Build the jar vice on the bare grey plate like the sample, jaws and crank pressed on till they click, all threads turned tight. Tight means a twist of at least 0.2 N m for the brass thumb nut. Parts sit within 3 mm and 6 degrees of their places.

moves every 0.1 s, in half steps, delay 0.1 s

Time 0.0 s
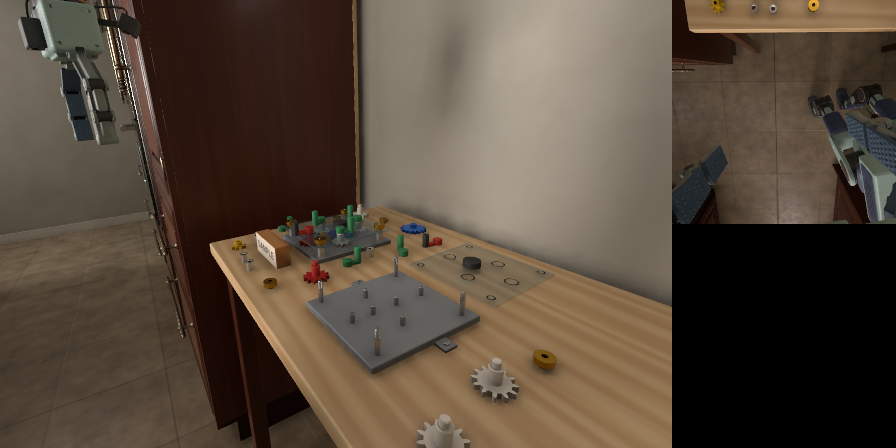C519 R405508389500600501571501430138e418416304

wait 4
R512502490500496500460e508498492
R528506481500490500460
R547520469500480500460
R557540461500468500460
R555566461500458500460
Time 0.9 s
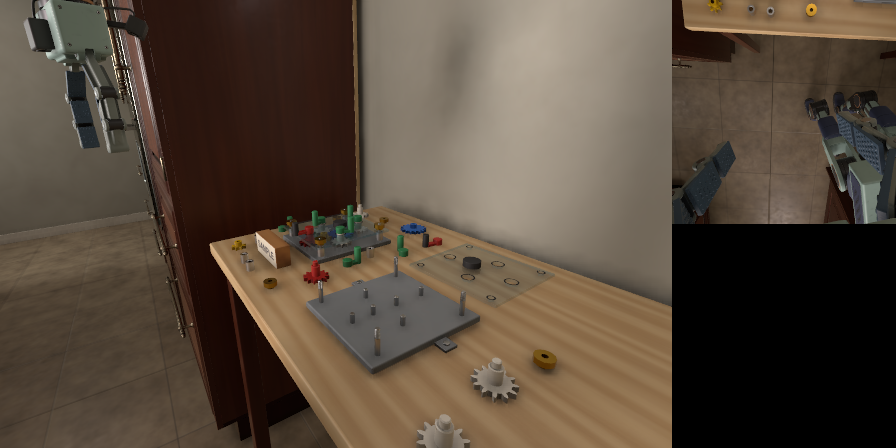C519 R411510385500600501577501436117e419415301

R545586467500450500460
R533604477498446500460
R520608486498448500473
R512596492500458498500
R506578494500468498500
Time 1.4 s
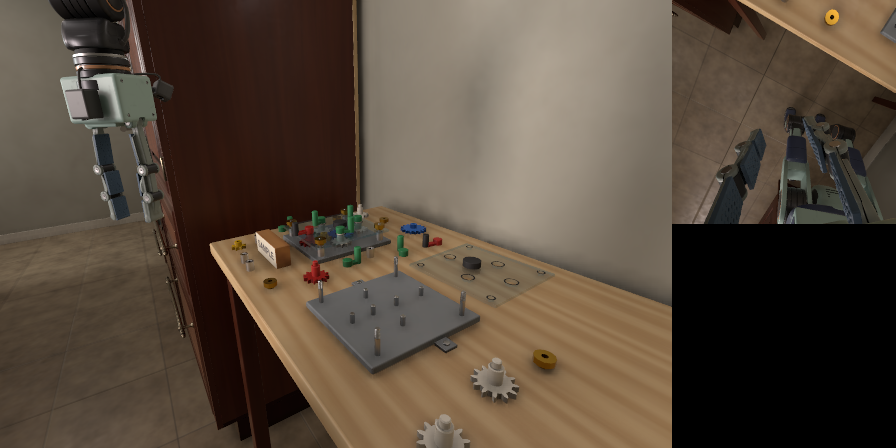C519 R422534377499600500597501477046e422416304

R500552498500480500500
R498532500502492500500
R500514500502498500500
hold
R500498500500500500500
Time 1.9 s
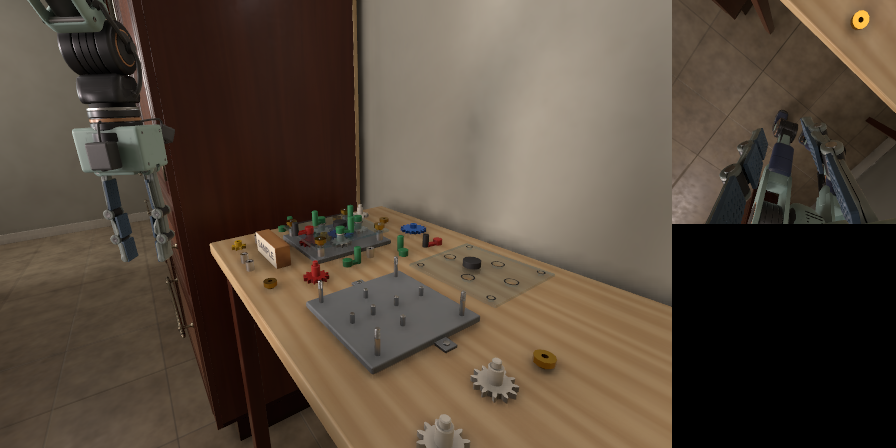C519 R423548377500600500600500493047e425418312

R500500500
hold
B502502499
B505506497
B508511495
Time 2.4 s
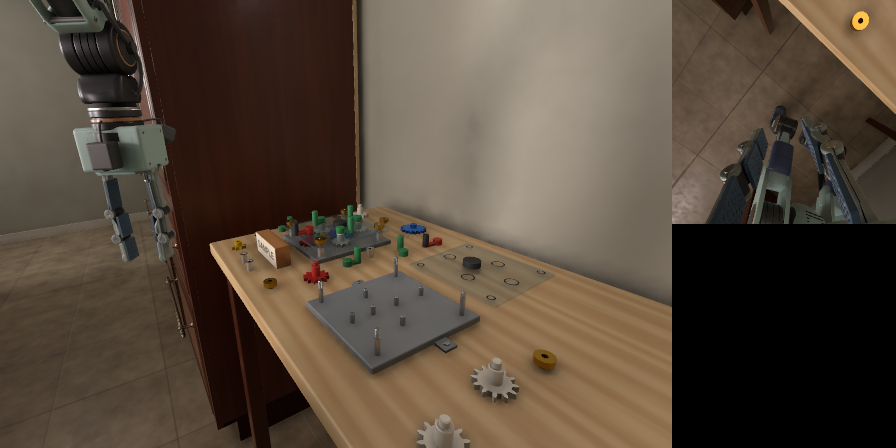C519 R423548377500600500600500493047e425418312

B511516494
B514520492
B517524490
B520526489
B523529488
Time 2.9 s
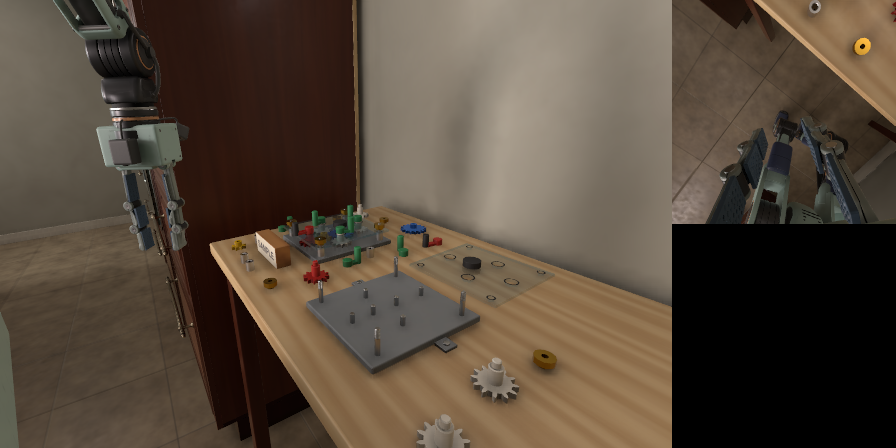C519 R424548389500600500600500490047e424418323

B524532486
B525535485
B527536485
B528537485
B528537485
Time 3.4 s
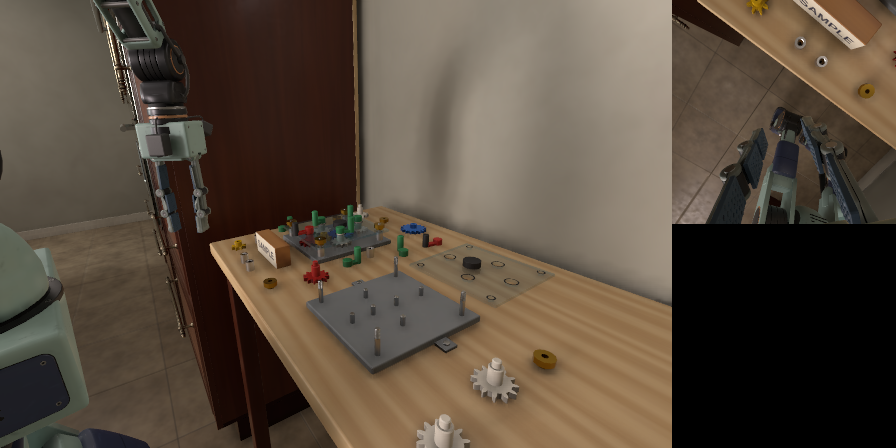C519 R427548412500600500599500485047e423418345

B527537484
B527535485
B526535485
B525533486
B523531487
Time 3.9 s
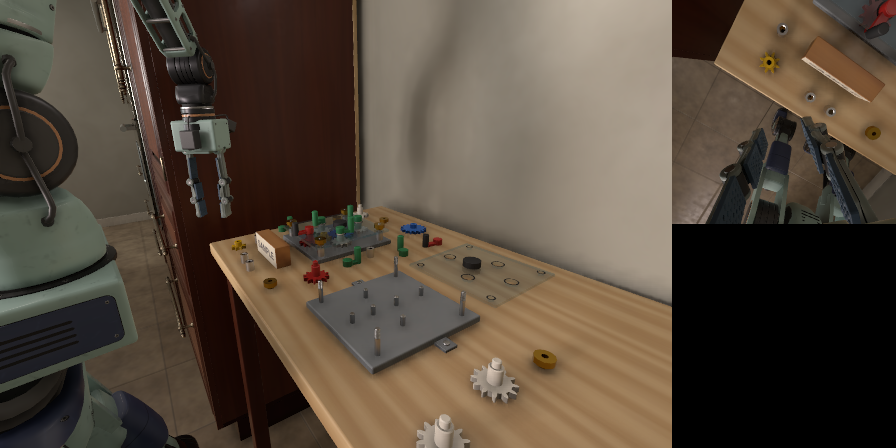C519 R431548435500600500598500479047e424418368

B521528488
B519525489
B516521491
B513517493
B509513495
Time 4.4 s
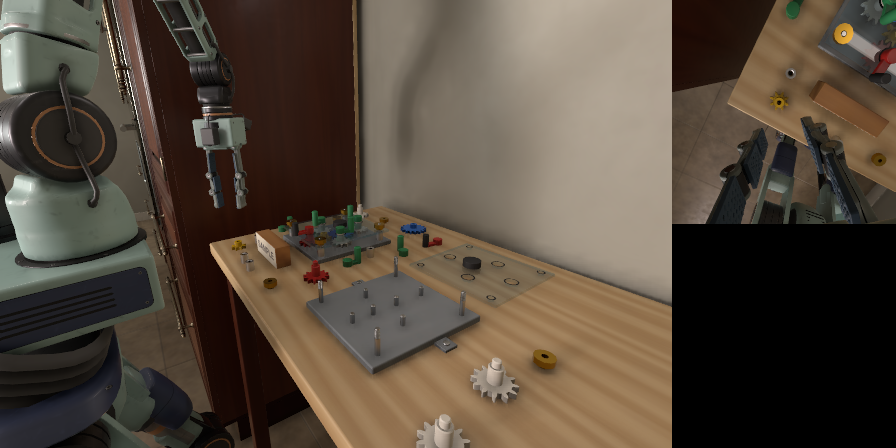C519 R435548451500600500597500475047e425418386

B506509496
hold
hold
hold
hold
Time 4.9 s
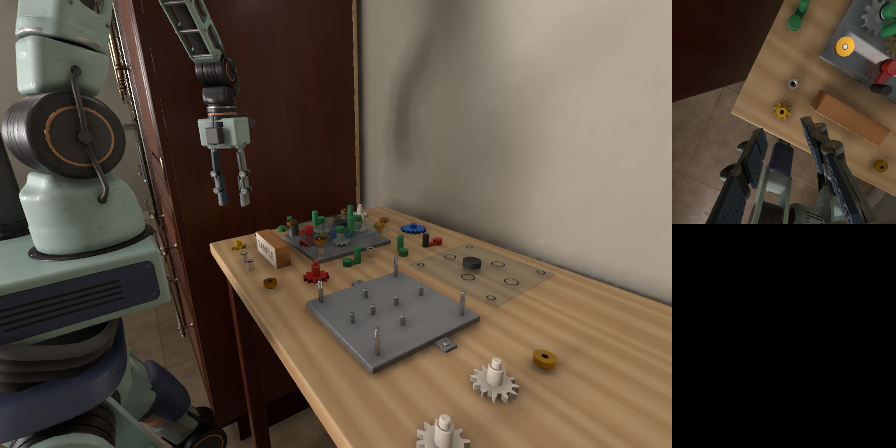C519 R436548454500600500597500474047e425418391

hold
R516500502500502500500
R538500507500504500500
R570500512500506500500
R598500516500510498500
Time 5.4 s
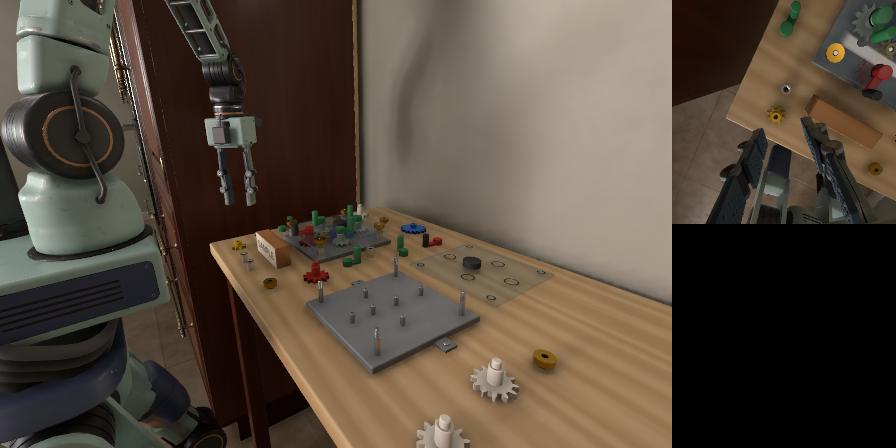C519 R441548456500600500596500472047e427419391

R614502519502514498500
R622502521502518498500
R624500521502520498500
R623500523502520496500
R623500523502522496500
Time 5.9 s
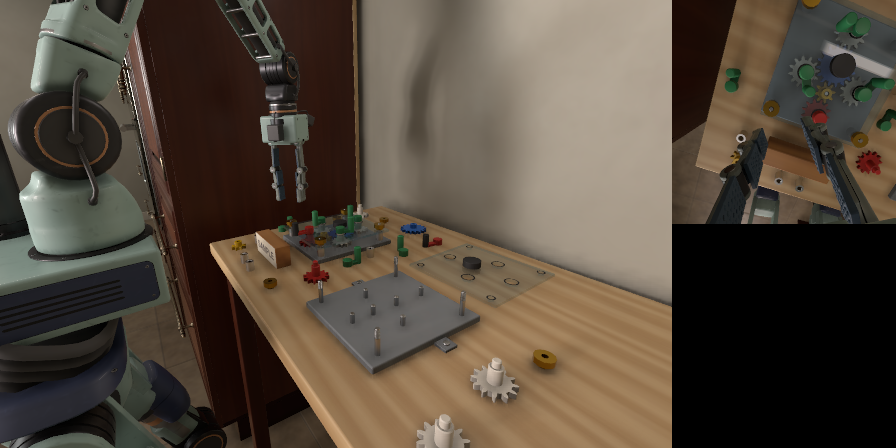C519 R473548461501600501591500458047e439424397

R621502523502522496500
R622502521504522496500
R624500521504524496500
R621500523504522496500
R621502523504522496500
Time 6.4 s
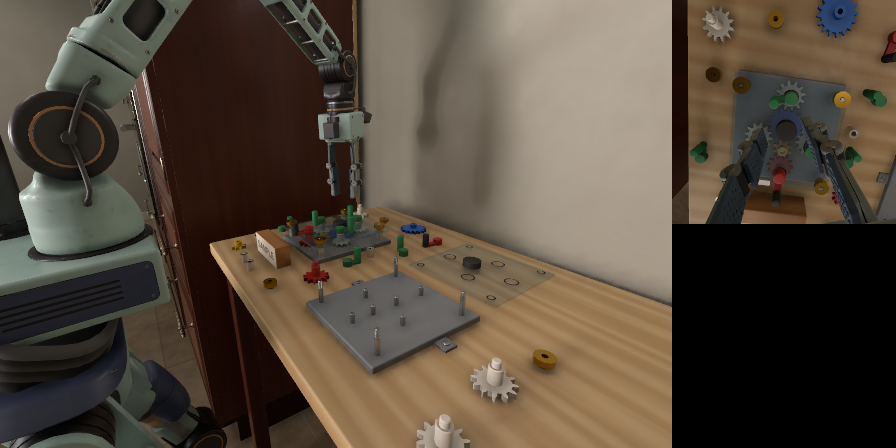C519 R507548467503600503580499439047e455435405

R621506523504522496500
R622510521502520496500
R615522523502518496500
R608536521504516496500
R584552516504512496500
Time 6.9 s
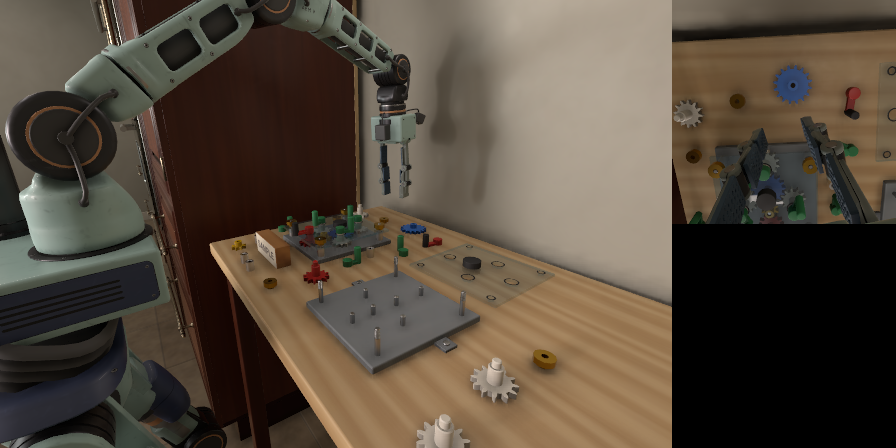C519 R539551473505600504567500426047e472455413

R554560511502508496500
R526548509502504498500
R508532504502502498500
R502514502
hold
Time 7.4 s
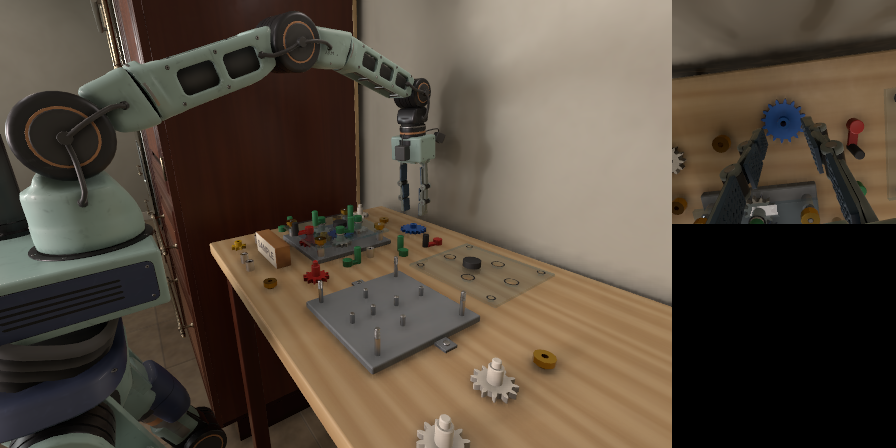C519 R550563475506600505562500422047e480473417

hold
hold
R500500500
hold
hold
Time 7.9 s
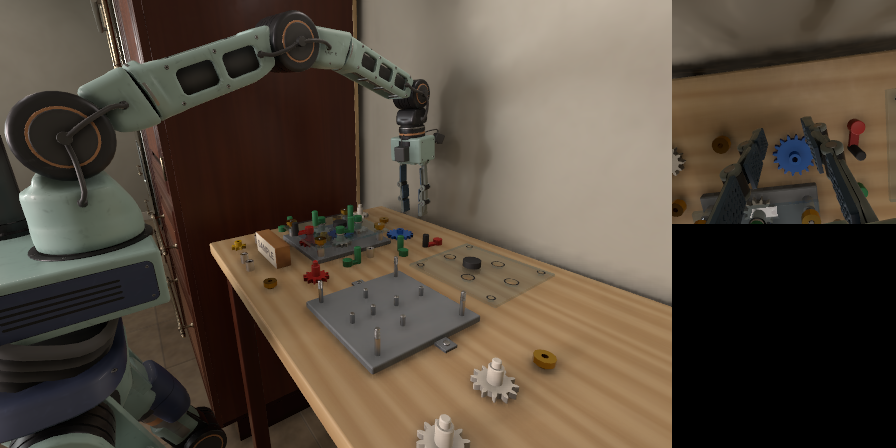C519 R550563475507600505562500422047e480472417

hold
hold
R496490498
R490482492498500502500
R473482477496500506500
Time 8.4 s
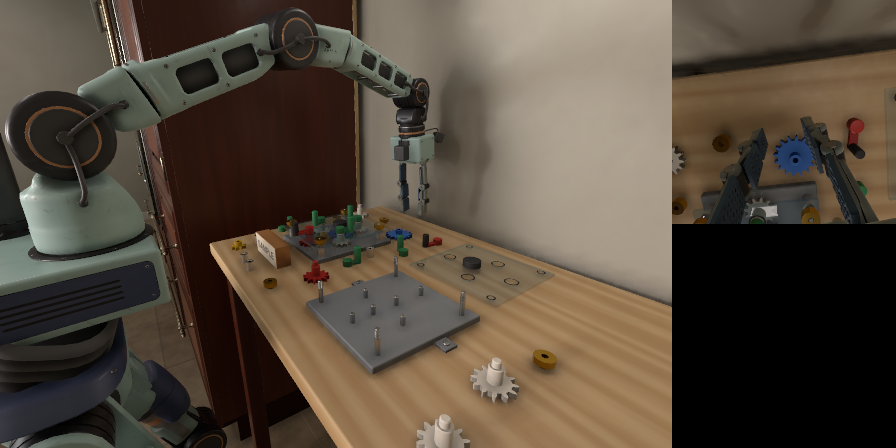C519 R549562475507600505562500422047e480472417

R457488463494500508500
R453500461494500508500
R459510467494500506500
R476518481496500506500
R492516494
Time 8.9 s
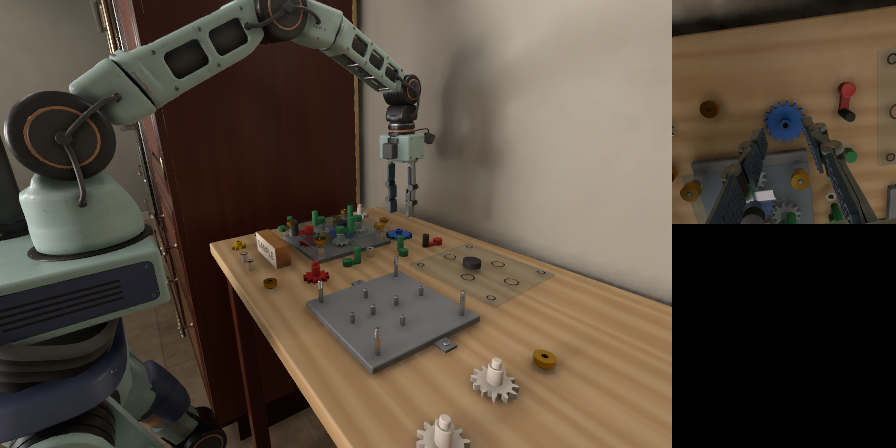C519 R539562467501600500563500422047e476461413

R500510498
R500504500
hold
hold
R500514500500500500488
R500528500
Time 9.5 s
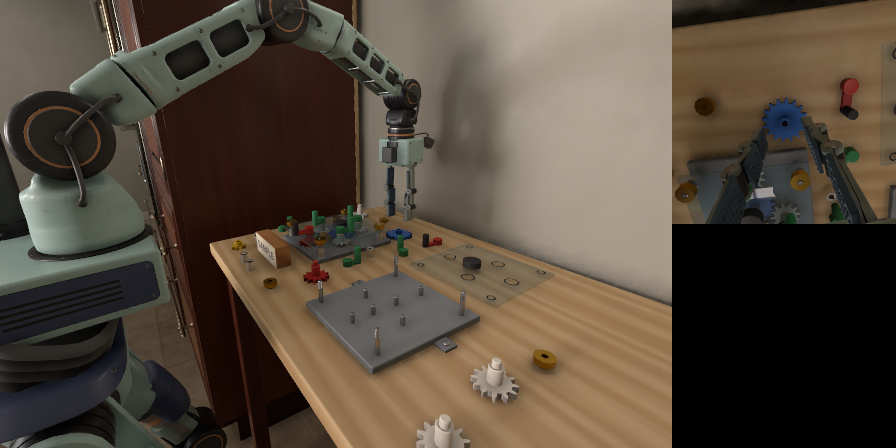C519 R539563466500600500563500422047e476462413

R500538498
R500538498
R500530500
R500522500
hold
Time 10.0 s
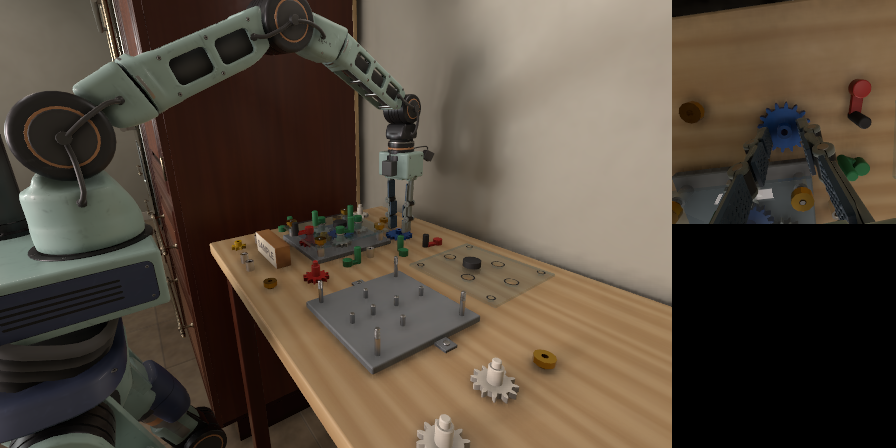C519 R539572466500600500562500422035e478466414

hold
R500500500500500500475
hold
hold
hold
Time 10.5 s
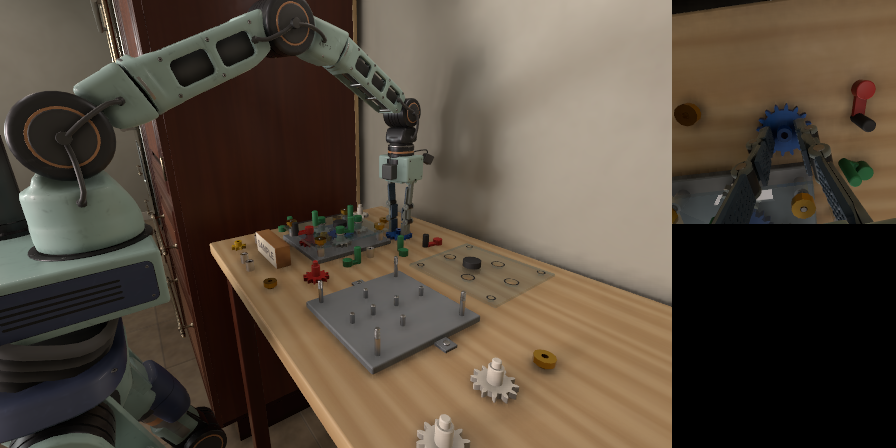C519 R539574466500600500563500422023e478467415

hold
hold
hold
hold
R500484500
R500464500500502500500
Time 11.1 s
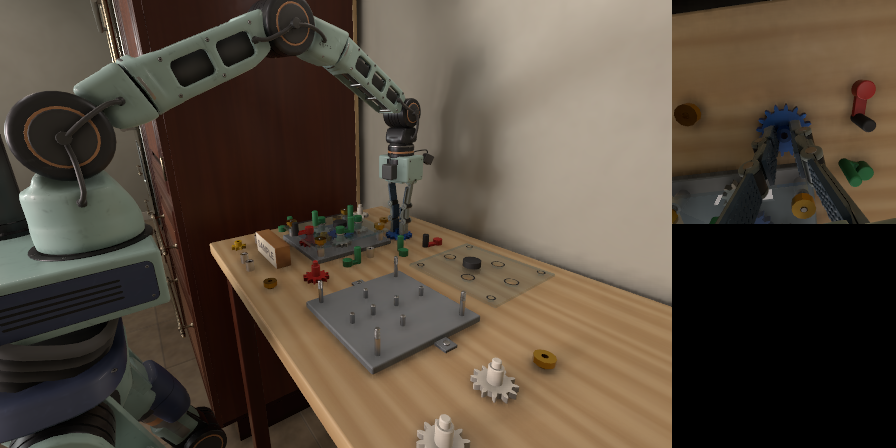C519 R539574466500600500563500422017e478467415

R498440494500506500500
R496428480500510500500
R491432446500512500500
R484452412500516500500
R479474389500520502500
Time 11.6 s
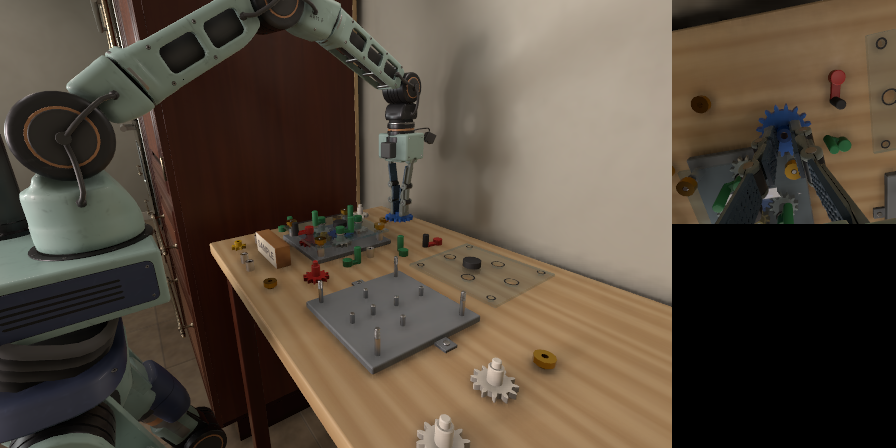C519 R538559461500600500557500418017e474455410

R477488379498522502500
R477496377498524502500
R477498377500524502500
R477498379500524502500
R477500377498524500500
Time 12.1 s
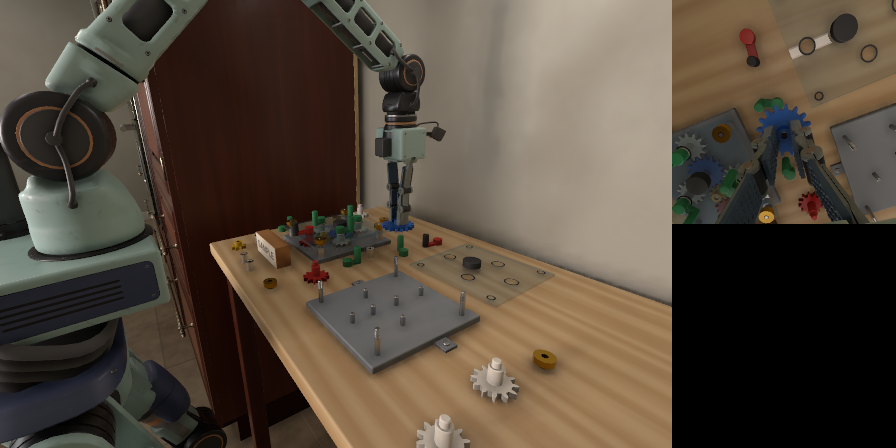C519 R532555429500600501539501408017e467438393

R475500379498524500500
R475500381498522502500
R477500381498520502500
R479504383500518500500
R480514400500514500500
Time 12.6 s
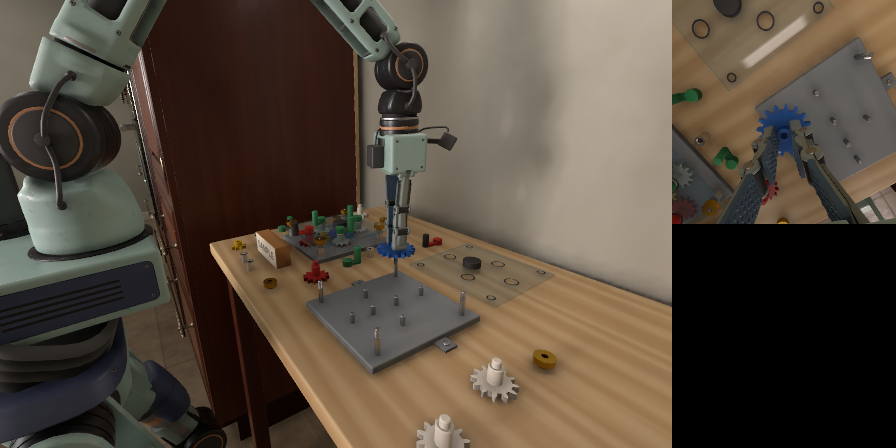C519 R526555395500600500518500402017e460429380

R486526424498510500500
R493530458498506502500
R496526486
R500514498
hold
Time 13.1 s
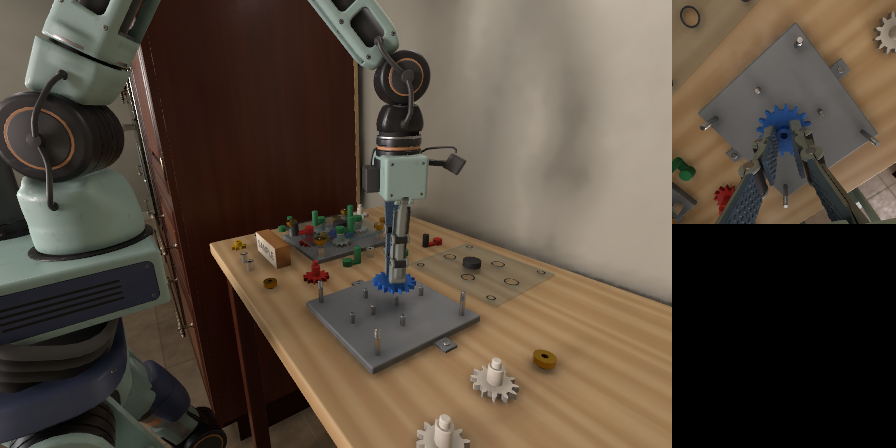C519 R523561378500600500510500400017e461429374

hold
R500500500500502498500
R504502500
R506506502
R506510502500500498500
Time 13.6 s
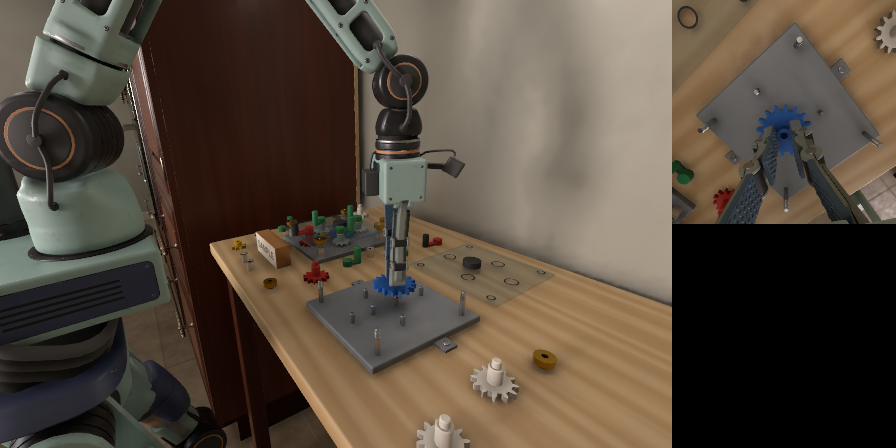C519 R523562378501600500509500400017e462429374

R502510500
R500510500
R500510500
R500510500
R500510500
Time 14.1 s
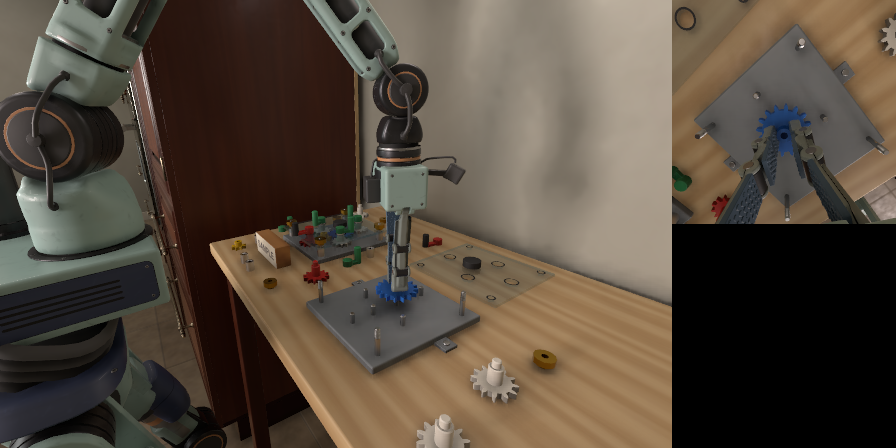C519 R524565378501600500509500400017e463431375

R500512500
R500512500
R500510500
R500510500
R500510500
